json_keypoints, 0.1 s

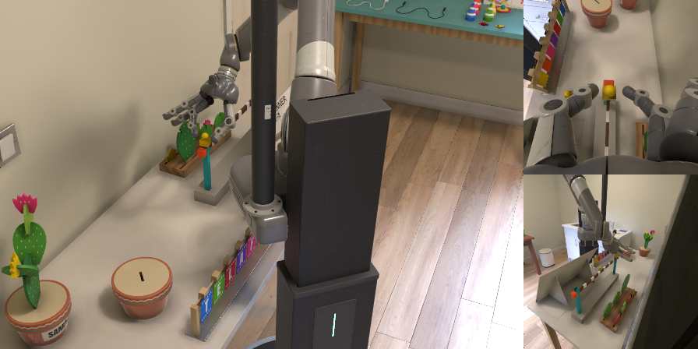R 437 166 1038, -49 51 -71, 69 73 4, 41, tips 0 -33 176, 30 124 158, 0 31 178, -30 123 159. Base. Camera -1173 540 2001, 78 -27 -56, -32 -95 1
{"arm": {"points": [496.1, 105.2, 1122.5, 415.8, 143.9, 1036.4, 457.7, 188.3, 1039.0], "thumb": [0.0, -33.2, 175.9], "index": [30.3, 124.0, 157.7], "middle": [0.0, 31.1, 178.2], "ring": [-30.3, 123.1, 158.5]}, "base": [0.0, 0.0, 0.000]}

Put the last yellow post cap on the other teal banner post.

{"arm": {"points": [493.0, 105.7, 1149.8, 406.8, 136.8, 1062.6, 460.9, 195.2, 1066.5], "thumb": [0.0, -44.2, 175.9], "index": [30.3, 124.5, 157.4], "middle": [0.0, 42.1, 178.2], "ring": [-30.3, 125.1, 156.6]}, "base": [-0.1, 0.0, 0.000]}
